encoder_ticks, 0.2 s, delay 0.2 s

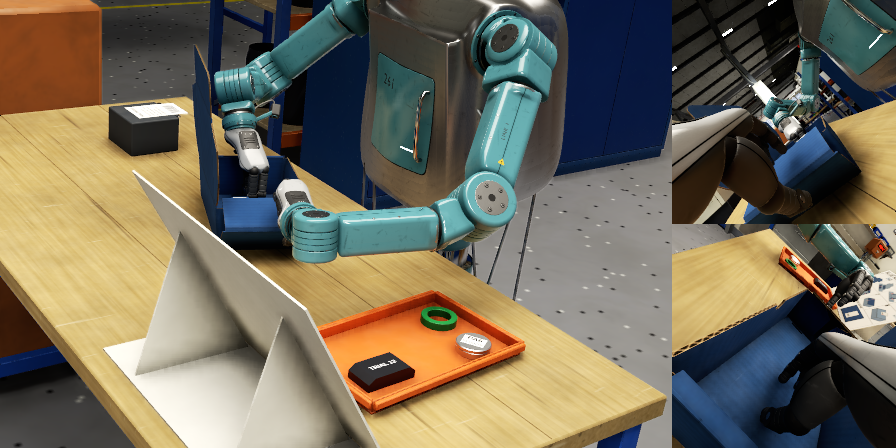R joints 45 29 -52 108 63 -72 -25, 421 -46 18, -1 0 -100, 15 99 0, 23, tips 15 20 124, 15 72 125, 6 44 74. L joints 44 34 -28 67 123 -93 -90, 465 172 80, -14 -68 -72, 14 71 -69, 36, tips 15 -12 125, 15 -82 125, 6 -43 74. Torso joints 268. Base. Camera 1207 1557 765, -48 -78 -40, -87 48 9
2564,2376,1459,3274,2762,1223,1765,23,15,20,124,15,72,125,6,44,74,2546,2435,1724,2815,3452,995,1022,36,15,-12,125,15,-82,125,6,-43,74,268,0,0,2048

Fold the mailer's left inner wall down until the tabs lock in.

2564,2372,1450,3260,2751,1220,1764,28,16,19,124,13,82,125,6,44,74,2611,2364,1691,2743,3421,968,1016,37,15,-11,125,15,-82,125,6,-43,74,268,0,0,2048
